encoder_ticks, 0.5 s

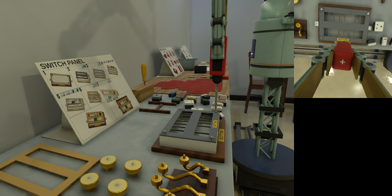R joints -73 58 73 1 51 75, 311 904 282, -2 -3 -100, -5 -100 3, 41. Torso joints 345. Base. Camera 284 1504 304, 38 -89 -26, -92 -38 -5
1223,2710,2881,2055,2624,2899,41,345,0,0,2048

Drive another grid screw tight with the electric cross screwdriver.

1203,2809,2664,2056,2716,2918,32,345,0,0,2048
